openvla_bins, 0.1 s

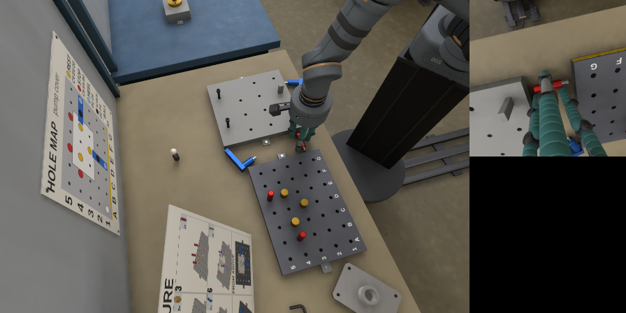R 197 -51 845, 5 47 88, 71 60 -36, 41. Base. Camera 1606, -4 -47 -88

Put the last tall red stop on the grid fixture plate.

128 128 128 128 128 128 82 128 128 128
